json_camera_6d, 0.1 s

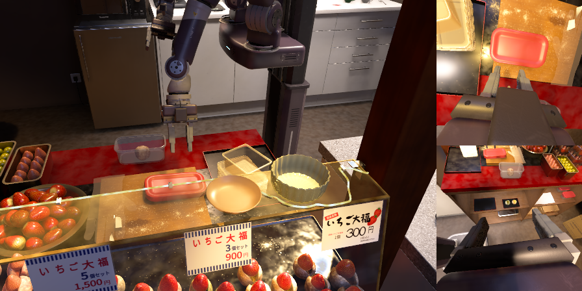R -232 -389 1364, -4 94 -34, -95 -14 -27, 94. L -107 6 973, 3 99 16, -98 6 -21, 38. Camera 654, 1 -83 -55
{"right": {"position": [-0.232, -0.389, 1.364], "rotation": [0.304, -0.315, -0.899, -0.952, -0.140, -0.272], "gripper": 0.094}, "left": {"position": [-0.107, 0.006, 0.973], "rotation": [0.216, 0.147, -0.965, -0.976, 0.061, -0.209], "gripper": 0.038}}

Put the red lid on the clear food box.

{"right": {"position": [-0.232, -0.389, 1.364], "rotation": [0.304, -0.315, -0.899, -0.952, -0.142, -0.273], "gripper": 0.094}, "left": {"position": [-0.065, 0.031, 0.953], "rotation": [0.232, 0.104, -0.967, -0.972, 0.061, -0.227], "gripper": 0.034}}
